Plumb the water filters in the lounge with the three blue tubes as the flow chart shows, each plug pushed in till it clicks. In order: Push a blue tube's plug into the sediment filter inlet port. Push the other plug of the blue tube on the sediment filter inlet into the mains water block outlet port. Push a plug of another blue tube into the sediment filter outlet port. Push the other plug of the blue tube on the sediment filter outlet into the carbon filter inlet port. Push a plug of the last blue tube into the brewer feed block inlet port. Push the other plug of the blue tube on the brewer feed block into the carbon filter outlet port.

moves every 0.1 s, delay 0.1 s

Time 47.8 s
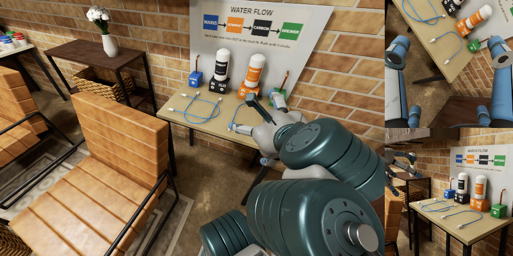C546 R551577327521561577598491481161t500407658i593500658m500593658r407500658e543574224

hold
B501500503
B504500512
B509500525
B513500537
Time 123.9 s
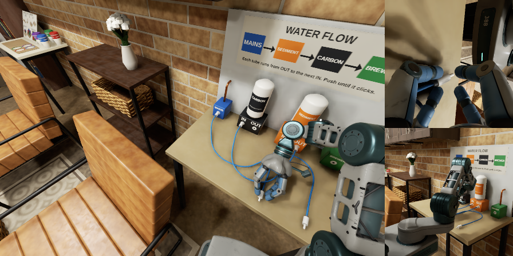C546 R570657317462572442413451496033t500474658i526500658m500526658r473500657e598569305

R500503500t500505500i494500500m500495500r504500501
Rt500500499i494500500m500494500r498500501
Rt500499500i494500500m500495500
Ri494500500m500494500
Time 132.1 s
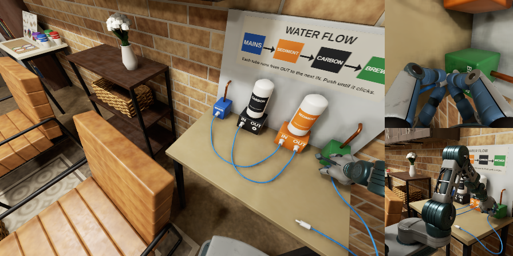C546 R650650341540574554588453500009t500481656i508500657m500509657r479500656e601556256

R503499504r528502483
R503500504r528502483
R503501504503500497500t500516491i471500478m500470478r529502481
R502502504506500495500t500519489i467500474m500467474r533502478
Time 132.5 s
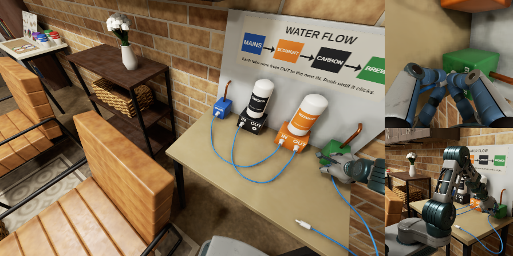C546 R651650343540574554588453500009t500481656i508500657m500509657r479500656e601557257

R501501503508500494500t500521488i464500471m500464471r536502475
R500501500509500494500i465500472m500465472r535502476
R500501500510500493500i465500471m500464471r536502475
R500502501510500493500t499522487i463500468m500462468r537502473
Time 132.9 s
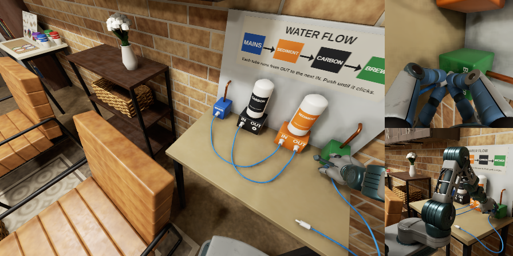C546 R652650343545565561584446495009t500481655i507500656m500509657r479500656e601557257

R501502501512500491500r537502473
R501502502513500491500r537502473
R502500504509500494500m500462469r537502474
R504498506503500498500r537502474
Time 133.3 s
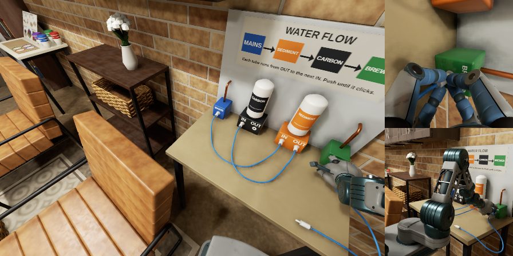C546 R652651343551550570578439486009t500482655i507500656m500509657r479500655e600560261

R506497508500500500500r537502474
R506496510r537502474
R507496511t500524486r536500476
R508496512
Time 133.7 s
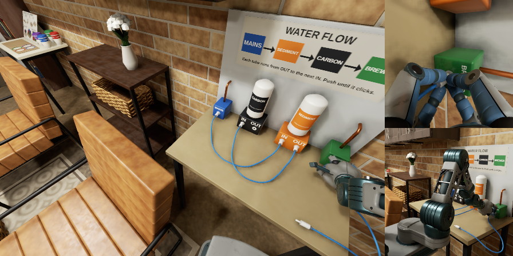C546 R652651343551550570578439486009t500482655i507500656m500509657r479500655e600560261

R508496512
R508496512
R508496512
hold
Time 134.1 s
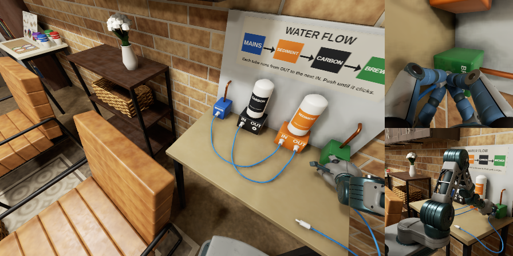C545 R652650344551551569578439487008t500482655i507500656m500509657r479500655e601560261

hold
hold
R507495511
R507494510
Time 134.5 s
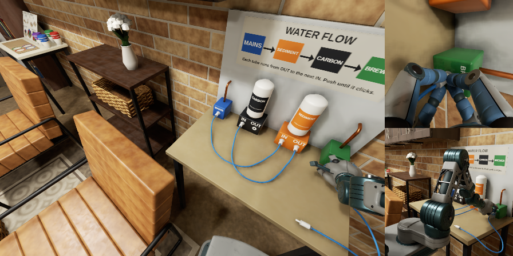C545 R652650344551551569578439487008t500482655i507500656m500509657r479500655e601560261

R506494510
hold
R503497506
hold
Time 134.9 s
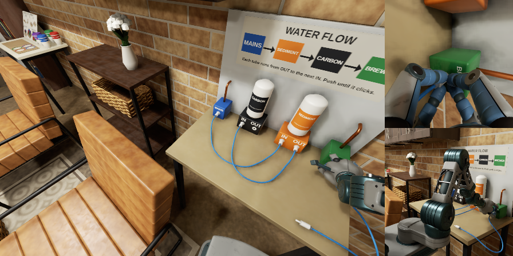C546 R653649344551550570578439486007t500483655i507500656m500509657r480500655e601560261

hold
R502497503
R500497501
R498498499
R498498498
R498498498
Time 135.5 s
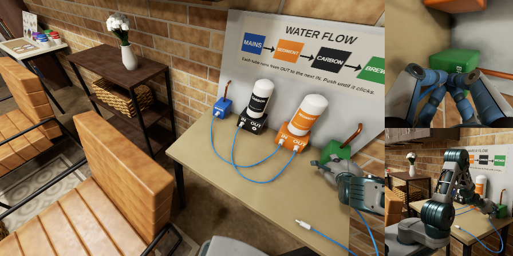C546 R652649344552549570577438486007t500483655i507500656m500509657r480500655e600560260

R498498498
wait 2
R499498499t500518488i468500473m500467473r532500478
R499498500t500506495i488500488m500486488r516500490
R500498500t500492501i513500499m500512499r497500500
Rt500487503i523500501m500521501r490500502
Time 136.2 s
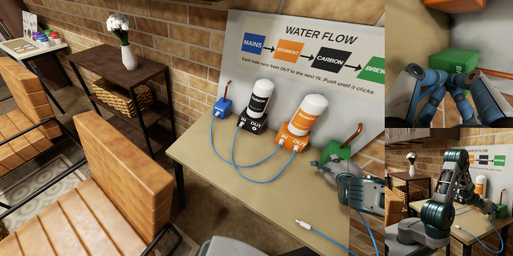C546 R652649344552548571577438485007t500483655i508500656m500509656r480500655e600560260

R498499499t500486504i521500503r487500503
R497500497r488500503
R496498494t500497500i510500502m500511502r494500501
R494496491i508500502m500508502r499500500
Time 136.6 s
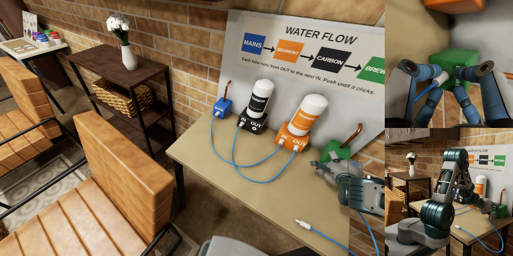C546 R652648343552548571577438485038t500469658i526500656m500526656r469500657e600559260

R491491487499497500500i503500501m500503501r502500500
R490486485498494501500t500501500m500499500
R490479483497490502500i499500500
R489475481496486502500
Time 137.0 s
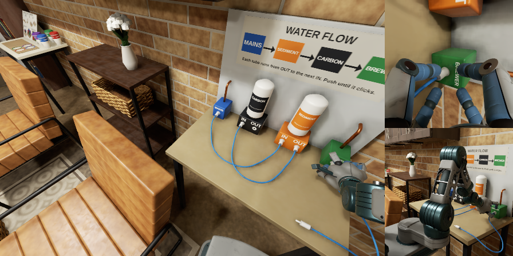C546 R648645339549549572578438489044t500469657i532500658m500532658r469500658e598556252

R487477479497483502500i499500500
R486482478497481502500
R485490477497480501500
R484495477498480501500
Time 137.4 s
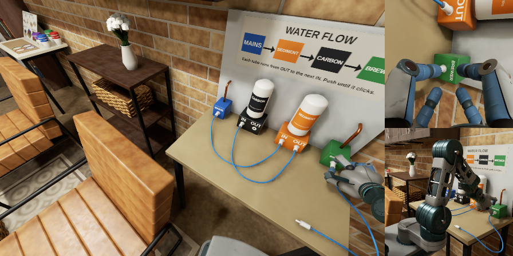C546 R643636331532553578580440509042t500470657i531500658m500531658r469500658e596552235

R484498476498480501500
R485499476498479501500
R485500476498479501500
R485501476499479500500
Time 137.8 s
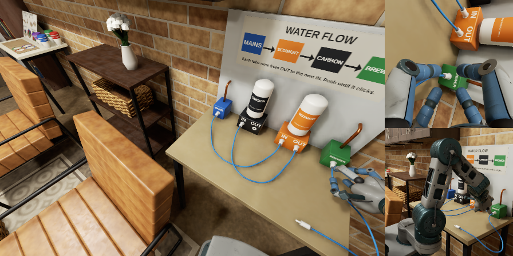C546 R635635321509556582574441532042t500470657i531500658m500531658r470500658e597552227

R484502476499479500500
R484502476498479500500
R484503476498479500500
R485504477498480500500
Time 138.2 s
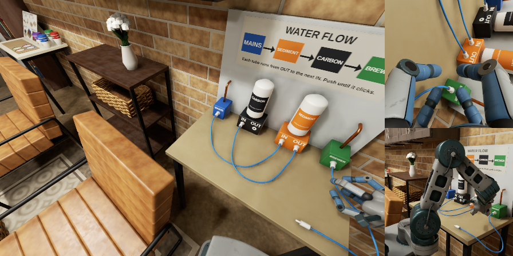C546 R628636311486558580561442553042t500470657i531500658m500531658r470500658e602554223

R485505477498480500500
R484505477497480500500
R484506476497479500500
R484506477498479499500
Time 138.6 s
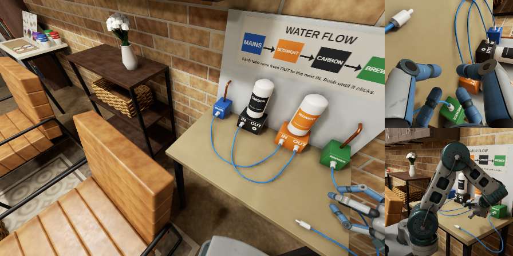C546 R621637301465561571544444570042t500470657i531500658m500531658r470500658e607556222

R484507477498480499500
R484508478498480499500
R486511479499481499500
R488516482499482500500e513512504
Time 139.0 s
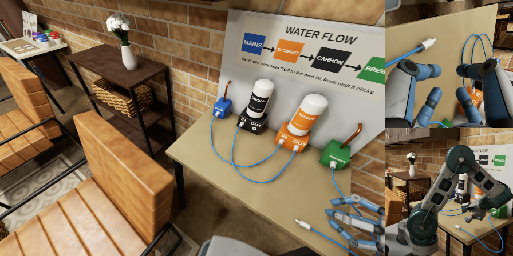C546 R614640291448563557521445581042t500470657i531500658m500531658r470500658e611558223

R490521486499485500500
R492524490499488500500
R495520494499491500500
R497514496499494500500
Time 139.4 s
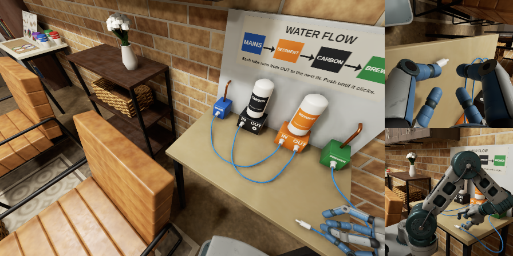C546 R609648285437564544503445584042t500470657i531500658m500531658r470500658e617563225

R499507499
hold
R500500500
hold
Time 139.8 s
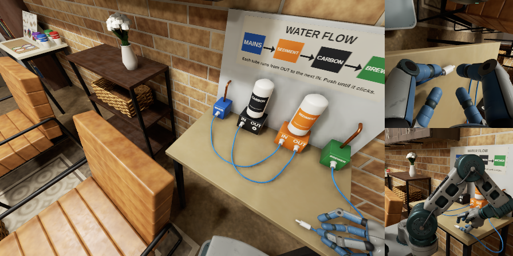C546 R608652284434564540498446584042t500470657i531500658m500531658r470500658e619565227

hold
R495500503500500498500
R490499506499501497500
R484500509498501496500
R483502510497501496500
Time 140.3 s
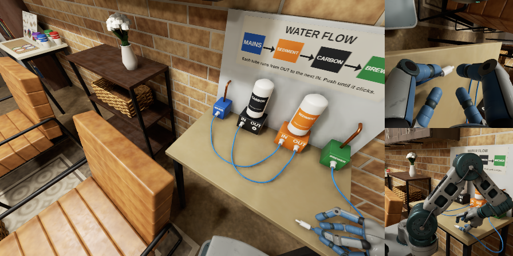C546 R606652285436566540498446584042t500470657i531500658m500531658r470500658e616563227

R486506508498501497500
R491509505
R496509502
R498507502
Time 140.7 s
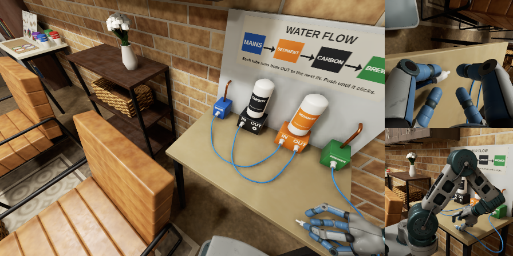C546 R601654288439569539497449586042t500470657i531500658m500531658r470500658e612561229

R499504501
hold
hold
R500501500t500505500i494500500m500495500r506500500
R500502501
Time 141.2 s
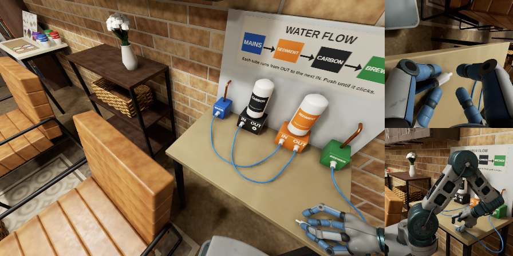C546 R600656289439569539497449586042t500470657i531500658m500531658r470500658e612562230

R500503501i494500500m500495500r506500500
R500503500t500505500i494500500m500495500r506500500
R500503500t500505500i494500500m500495500r506500500
R500503500i494500500m500495500r503500500
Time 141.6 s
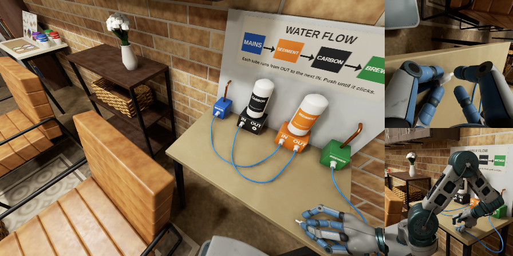C546 R600657289439569539497449586031t500475657i524500658m500525658r476500658e613562230

Rt500499500i494500500m500495500r500500499
Ri494500500m500495500
Rt500498500i494500500m500495500
R500502500i494500499m500495500
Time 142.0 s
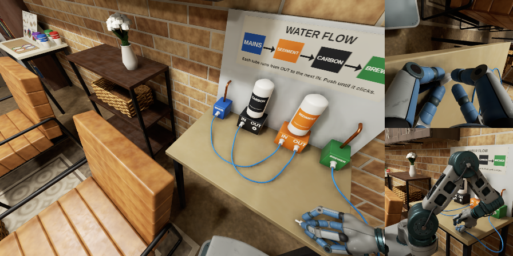C546 R600657289439569539497449586023t500477657i517500658m500520658r478500657e613562230

Ri494500499m500495500
Ri494500500m500495500
Ri495500500m500495500
Ri495500500m500494500
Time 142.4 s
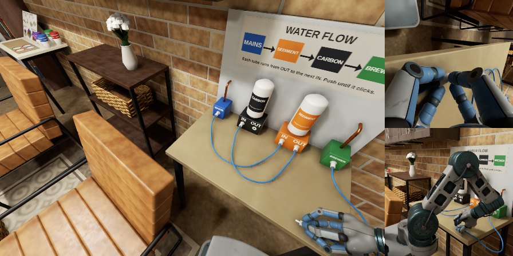C546 R600657289439569539497449586018t500477657i511500657m500514658r477500657e613562230

Rm500494499r499500500
Rm500493499
Rt500506497i487500492m500486492r511500495
Rt500514493i475500483m500475483r523500488
Rt500520489i467500474m500467474r531500481
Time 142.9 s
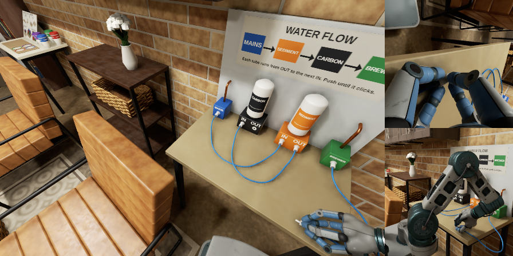C546 R600657289439569539497449586015t500477657i509500659m500511659r478500657e613562230

Rt500517492i471500479m500471479r527500485
Rt500512495i477500485m500477485r521500490
R500498500
R500495500r521500489
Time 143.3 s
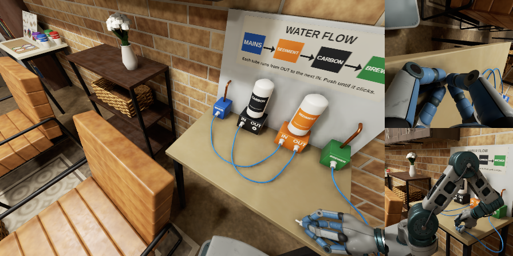C546 R600658289439569539497449586012t500479656i507500657m500510658r479500656e613563230

R499490501t500512494
R498483504500502500500
R496479510500505500500
R493477518500509500500
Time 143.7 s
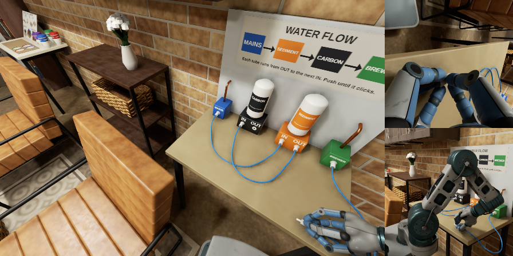C546 R600654289440569539498449586012t500479656i507500657m500510658r479500657e611561229

R490477527500514500500
R487477533500517500500
R486478536501519500500t500513493i476500483m500475483r522500487
R486479538501519501500t500515492i473500481m500472481r525500485
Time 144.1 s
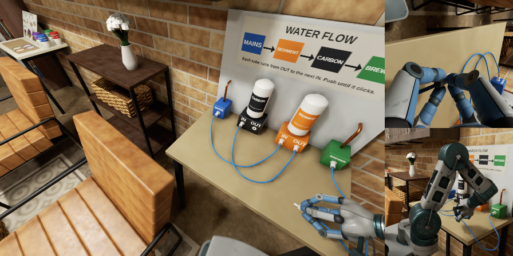C546 R597644300448570549513449585012t500479656i507500657m500510658r479500657e602555228

R486481538501520501500t500517491i470500478m500470478r528500483
R486483538500520500500t500518491i469500477m500468477r529500482
R486485538500520500500
R487487539501520500500
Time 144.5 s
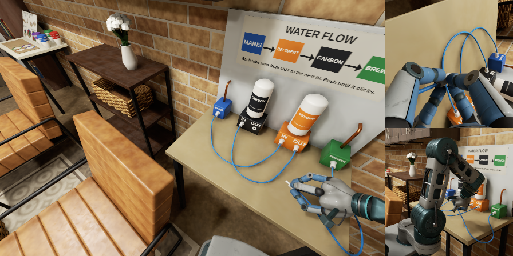C546 R591636316463569562536449578012t500479656i507500657m500510658r480500656e592551226

R487490540501520500500
R487492540501520499500e493500507
R487494540501520499500e494501515
R487497540501520499500
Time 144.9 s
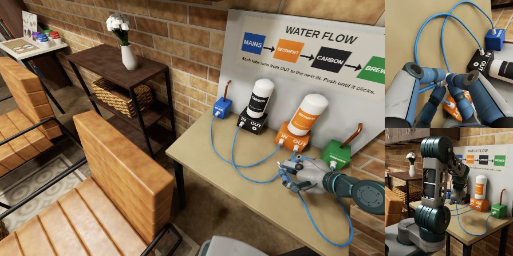C546 R586632333481569570556449565012t500480656i507500657m500510658r480500656e588550227

R488500542501520500500
R488503542500520500500
R488505542500520499500
R488508543501520499500e488508555
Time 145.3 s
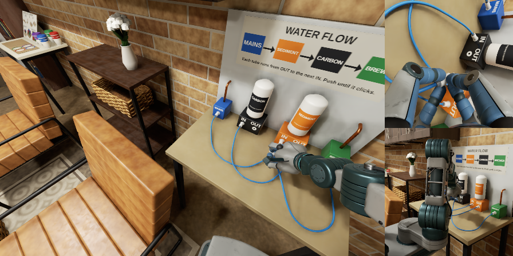C546 R582632350501569573572449547012t500480656i507500657m500510658r480500656e586552240

R488511543501520499500e484510560
R488513544501520499500e476516561
R488514543501520498500
R489515543501520498500
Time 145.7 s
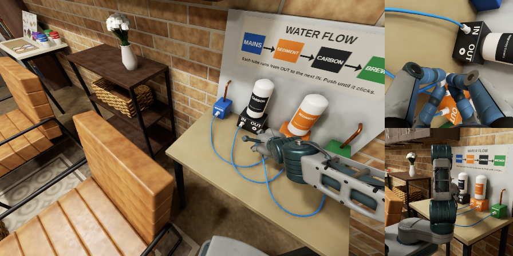C546 R577636367521568570582449525012t500480656i507500657m500510658r480500656e580556263

R491518542500519499500
R493519539500517499500
R497520532501512499500
R502520524501507499500
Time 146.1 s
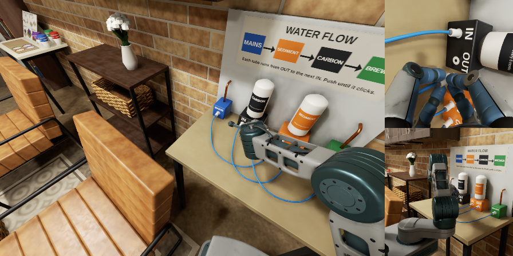C546 R574642384539568562586448503012t500480656i507500657m500510658r480500656e568567286

R506518515500504500500
R506513509
R503508505t500515493i472500480m500471480r526500484
Rt500511495i478500485m500477485r521500488
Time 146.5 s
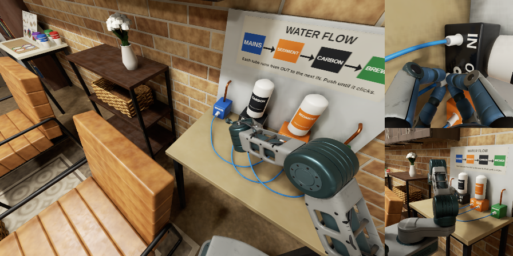C546 R575649391544568559585448496012t500480656i507500657m500510658r480500656e564573296

hold
hold
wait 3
R501500500t500514493i474500482m500473482r524500486
R502500501t500516492i472500480m500471480r527500484
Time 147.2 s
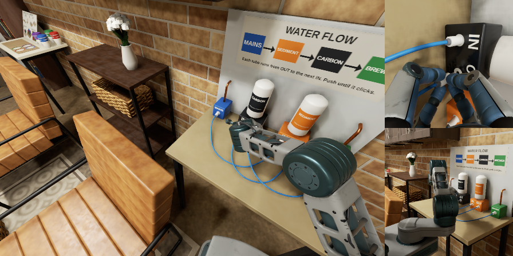C546 R576650392544568559585448497012t500479656i507500657m500510658r480500656e564573296

R503499502501501499500i471500479m500470479r527500483
R503499504
R503500504
R504500504
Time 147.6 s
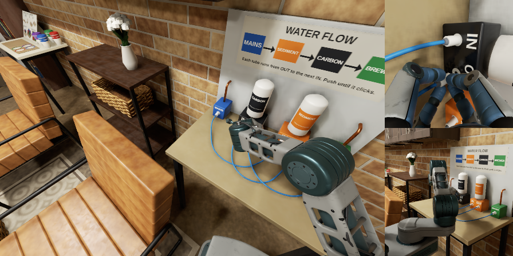C546 R577650393545567559585447496012t500479656i507500657m500510658r480500656e564574297

R504499504
R503499504
R503500504
R503500504
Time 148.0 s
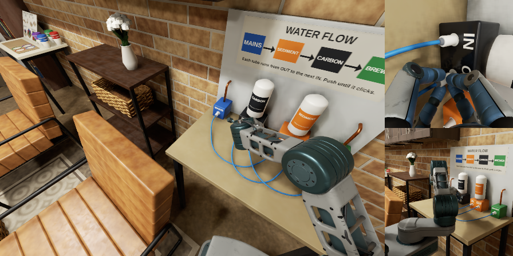C546 R578650395545567559585447495012t500479656i507500657m500510658r480500656e565574298

R503501504502500499500
R503502503505500497500t500519490i468500475m500467475r531500480
R503502502509500494500t500521488i465500471m500464471r534500477
R502503501511500492500t500524486i462500467m500461467r537500474
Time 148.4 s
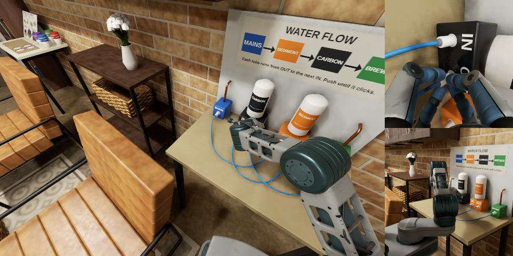C546 R579650396546563562584445493012t500479656i506500657m500510658r480500656e564575299

R501502500513500491500t500521488i465500471m500464471r533500477
R501501501512500491500t500523486i463500467m500461467r537500473
R503499503
R505498505502500499500r537500474
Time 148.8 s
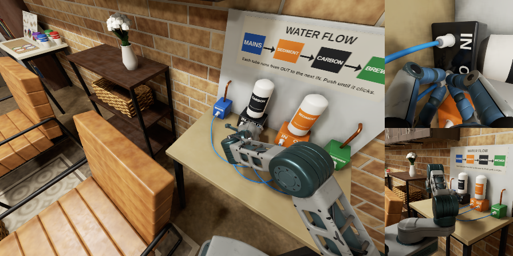C546 R579651396552548571577438485011t500480655i506500656m500510658r480500656e560580299

R507497506t500523487i463500468
R508496507
R509497508
R509497508
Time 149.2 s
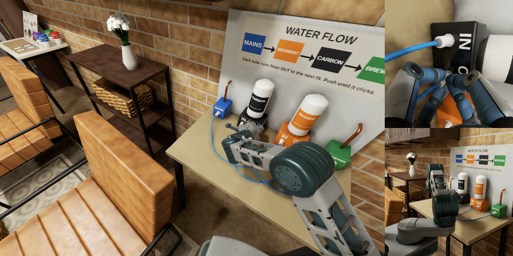C546 R579650396552549570577438486011t500480655i506500656m500510658r480500656e560580299

R509497508502501499500
R507498506
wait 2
R504498503
R502498500
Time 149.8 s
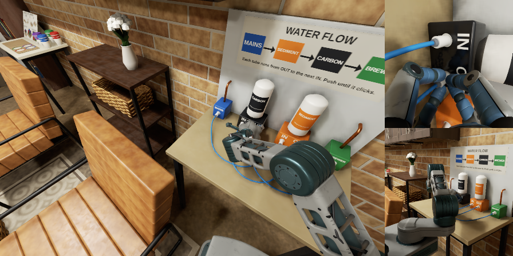C546 R580650397552549570577438486011t500480655i505500656m500510658r481500656e561580300

R500498498
R499498497
R499498497
hold
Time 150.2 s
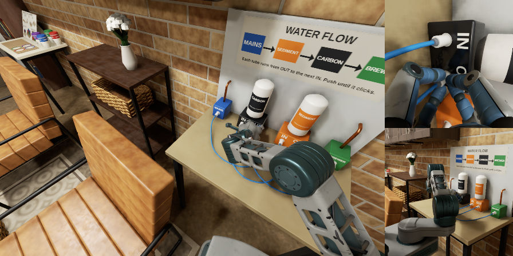C546 R580650396552548571577438485012t500480656i505500656m500510658r481500656e560580299

R499498498t500524486r536500474
hold
hold
R500498499t500513494i479500486m500478486r520500489
R500498500t500499500i501500500m500499500r501500500
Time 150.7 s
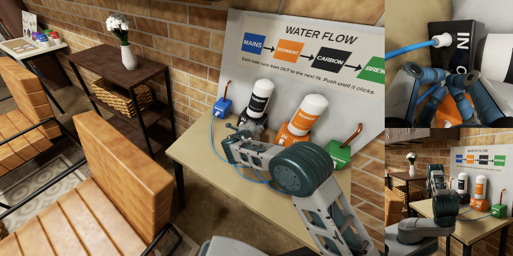C546 R580650396552547571577438484012t500479656i506500656m500510658r481500656e559580299

R500498500t500498500i502500500m500502500r498500500
Rt500496500i504500500m500504500r496500500
Rt500490500i514500499m500514499r490500499
R498500498t500475500i525500499m500527499r475500499
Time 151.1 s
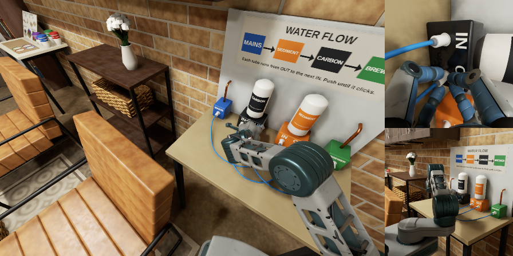C546 R580649396553547571577438484020t500475656i510500657m500514658r477500657e560580299

R496498494t500476501i531500500m500531499r474500500
R495496491t500488501m500529499r486500501
R493493488t500501501m500521498r498500501
R491489487i506500500m500504499
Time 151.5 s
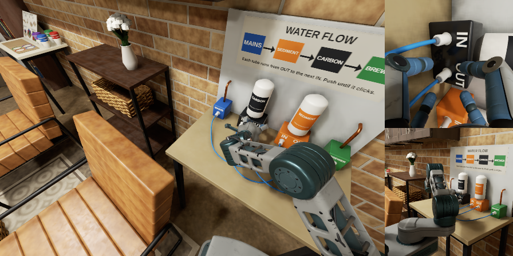C546 R578648394553547571577438484074t500453657i539500657m500545657r454500657e559579298

R489482485t500503500m500496500
R489475484m500493501e499488483
R487470481e501485478
R485466479
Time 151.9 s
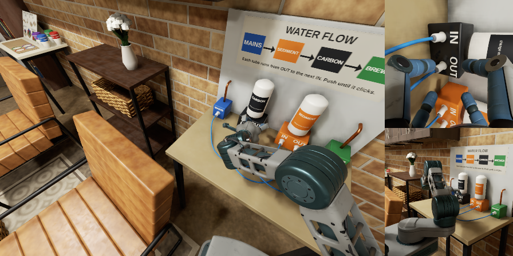C546 R573640387553547571577438484069t500457658i543500657m500545657r457500658e558574292

R484464478
R483465478
R487473482
R491482488
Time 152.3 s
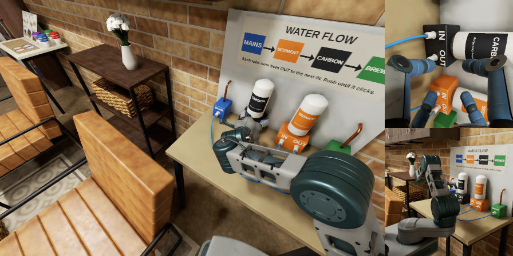C546 R567626378552547571577438484068t500457658i543500657m500543657r457500658e559567283

R496491495
hold
hold
hold
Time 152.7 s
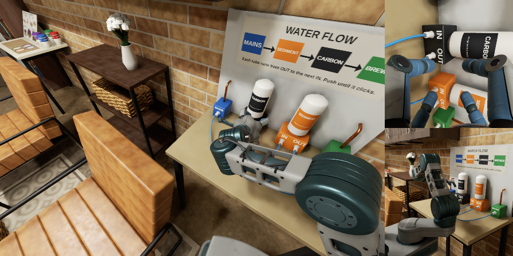C546 R565622376553547571577438484068t500457658i543500657m500543657r457500658e559565280

hold
hold
hold
hold
